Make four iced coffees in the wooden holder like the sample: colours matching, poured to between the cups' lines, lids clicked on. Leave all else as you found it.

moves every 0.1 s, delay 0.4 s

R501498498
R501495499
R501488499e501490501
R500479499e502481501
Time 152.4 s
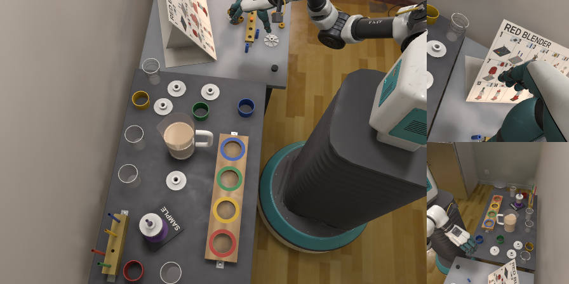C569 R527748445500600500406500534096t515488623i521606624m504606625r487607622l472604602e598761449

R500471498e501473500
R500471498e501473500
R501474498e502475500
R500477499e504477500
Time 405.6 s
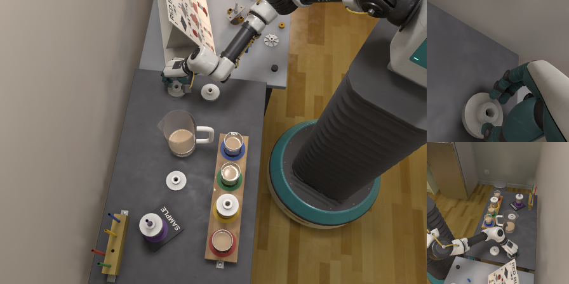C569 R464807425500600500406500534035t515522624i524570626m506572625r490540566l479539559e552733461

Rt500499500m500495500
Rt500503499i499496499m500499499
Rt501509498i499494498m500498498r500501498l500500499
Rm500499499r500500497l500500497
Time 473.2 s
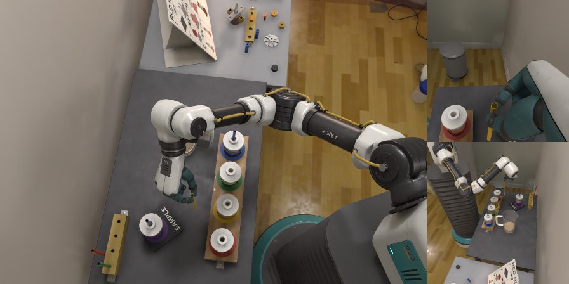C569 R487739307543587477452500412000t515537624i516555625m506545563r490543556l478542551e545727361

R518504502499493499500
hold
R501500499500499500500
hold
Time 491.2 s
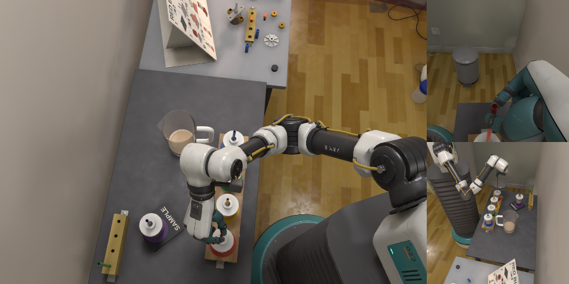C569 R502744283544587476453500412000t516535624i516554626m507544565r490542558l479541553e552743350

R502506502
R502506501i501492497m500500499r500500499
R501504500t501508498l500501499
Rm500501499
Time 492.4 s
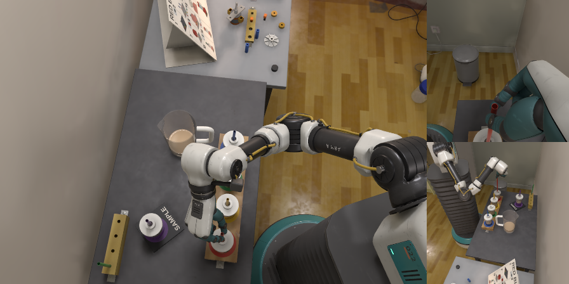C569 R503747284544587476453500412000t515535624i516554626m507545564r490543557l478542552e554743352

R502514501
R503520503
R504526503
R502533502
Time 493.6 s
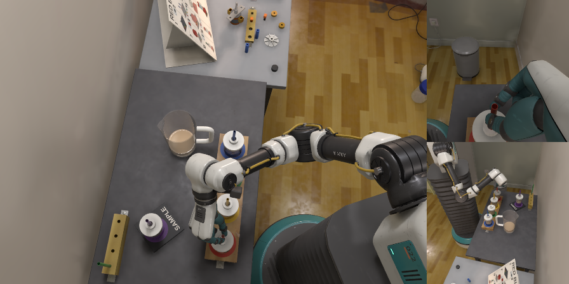C569 R504772285544586476453500412000t515535624i516554626m507545563r489543557l478542552e564751347

Rt500490500i498514500m500500502r500500502l500499502
Ri499512499m500499505r500498503l500498503
Rt500496500i499508499m500499504r500499503l501498503
Ri500501499m500498505r501497504l501498503
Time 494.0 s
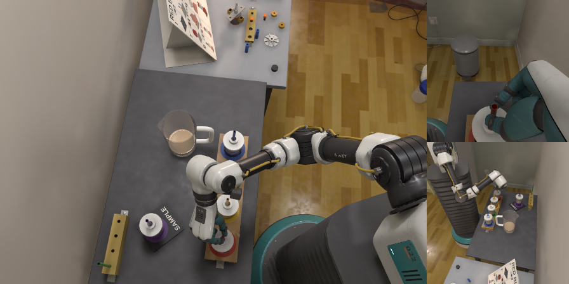C569 R504774286544587476453500412002t515534624i516555626m507545563r489543557l478542552e565752346

Rm500498504r501498504l501498503
Rt500501500m500499504
Rr500500502l500500502
Rm499500502r500500502
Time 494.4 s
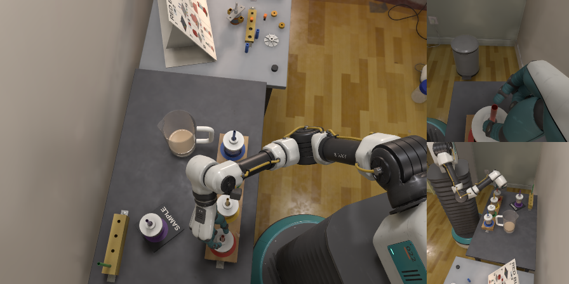C569 R504774285544587476453500412015t515526624i515567625m507544568r490541560l478540555e565752346

Rm499501502
Rr500500502l500501501
Rr499501501
R501498499t500499500i500501500m500501501l500501501
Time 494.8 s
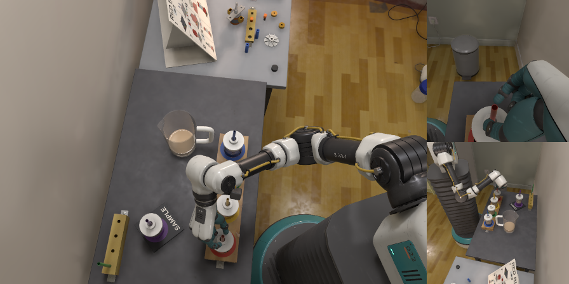C569 R504774285544587476453500412013t515527624i515567625m507542572r491540564l479538558e565752346

R501493499
R501486499
R500476499
R500469499500501500500
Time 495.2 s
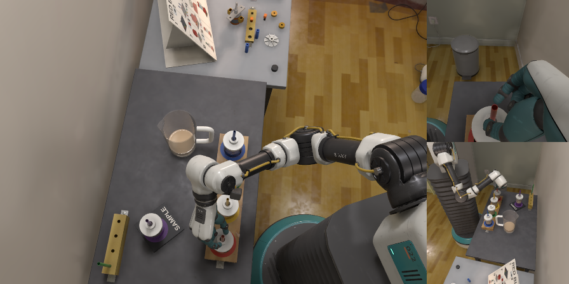C569 R504774285544587476453500412013t515527624i515567625m506543573r490540566l478539559e565752346

R497468499500505500500i500499500
R493470498500510500500
R484477497500514500500
R473485496500517500500
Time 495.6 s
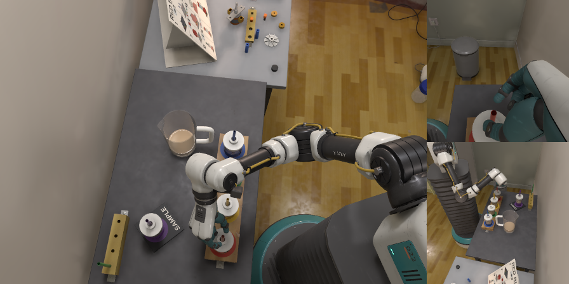C569 R504768285544587476453500412015t515526624i515568625m506543574r490540566l478539559e564751347

R460495494500518500500
R450503492500519500500
R445508490500519500500
R444509490500519500500
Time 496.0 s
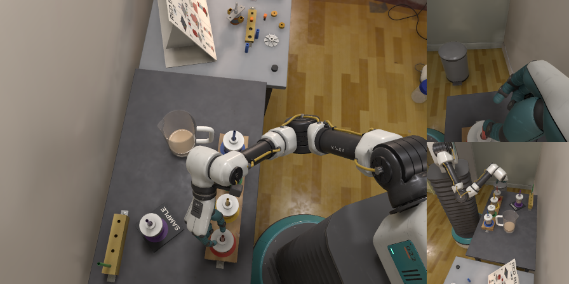C569 R501759285541587471443500418014t515526624i515568625m506543574r490540566l478539559e561747352

R446509491501520501500
R447509491501521501500
R450508491501521501500
R452507492501520501500
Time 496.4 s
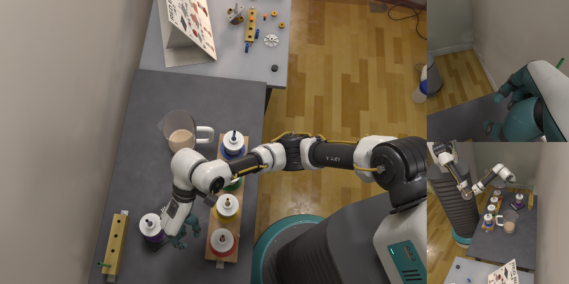C569 R480760282532586461423500436014t515526624i515567625m506543574r490540566l478539559e554750340

R455507494501520501500
R457508496500521501500
R461508498500521501500
R464507500501522501500
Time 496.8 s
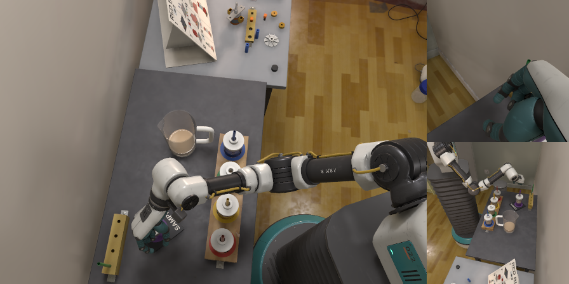C569 R459763278521586454409500459014t515526624i515567625m506543574r490540566l478539559e546750324

R467506501501521501500
R468506502501521500500
R468506501501520500500
R470505500501518501500
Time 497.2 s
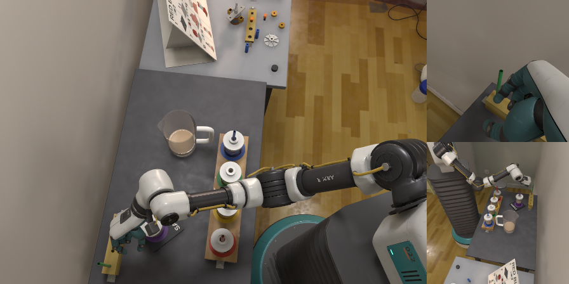C569 R441766277508586450401500485014t515526624i515567625m506543574r490540566l478539559e540747313

R477503499501513501500
R485501499500508501500
R493499499500504501500
R499499499500502500500
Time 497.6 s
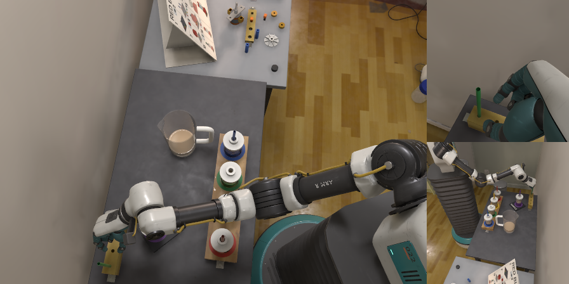C569 R428769277495587450401501512014t515526624i515567625m506543574r490540566l478539559e535742305

hold
hold
hold
R501501496
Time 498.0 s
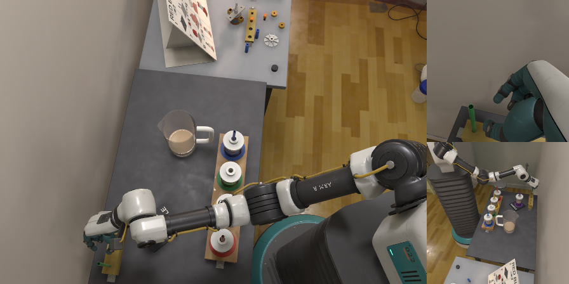C569 R422770277489586451402500522014t515526624i515567625m506543574r490540566l478539559e532738301

R500504493
R499508488
R499510485t500505500i500496500
R499512484
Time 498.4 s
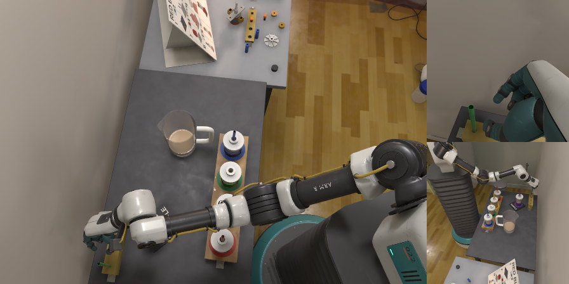C569 R422770277489587451403500522014t515526624i515567625m506543574r490540566l478539559e532738301

R498511485t500505500i500496500
R498508488t500504500i500496500
R499505492t500504500i500496500
R501502495t500504500i500495500
